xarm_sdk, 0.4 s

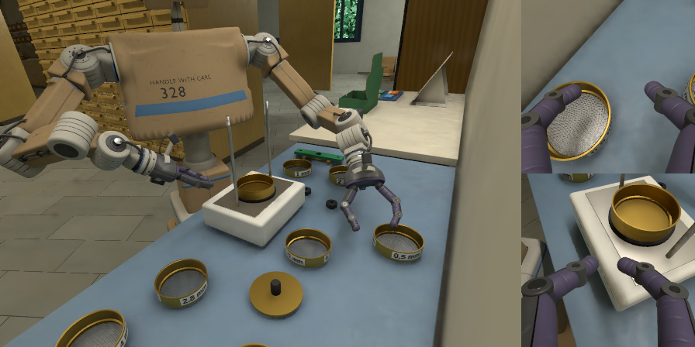R 349 -64 122, -5 82 -57, 100 8 2, 18, tips 0 -18 146, 0 17 146. L 655 226 74, 78 -36 -51, -47 -88 -9, 64, tips 0 45 146, 0 -35 147. Base. Camera 1009 -209 461, -82 37 -44, 44 89 -6
right.set_servo_cartesian([349.2, -63.7, 122.4, 178.1, -55.1, 96.0])
right.set_gripper_position(123)
right.move_thumb(0.0, -17.8, 145.9)
right.move_index(0.0, 17.0, 146.5)
left.set_servo_cartesian([654.5, 226.0, 73.6, -170.2, -58.5, -36.4])
left.set_gripper_position(432)
left.move_thumb(0.0, 45.5, 146.2)
left.move_index(0.0, -35.3, 146.8)
base.move(0.0, 0.0, 0.0)

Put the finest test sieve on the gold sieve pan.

right.set_servo_cartesian([349.2, -79.2, 116.2, 179.8, -55.2, 95.2])
right.set_gripper_position(125)
right.move_index(0.0, 17.4, 146.4)
left.set_servo_cartesian([654.2, 226.0, 73.4, -170.3, -58.5, -36.3])
left.set_gripper_position(215)
left.move_thumb(0.0, 28.5, 146.2)
left.move_index(0.0, -17.4, 146.8)
base.move(-0.2, 0.2, 0.0)
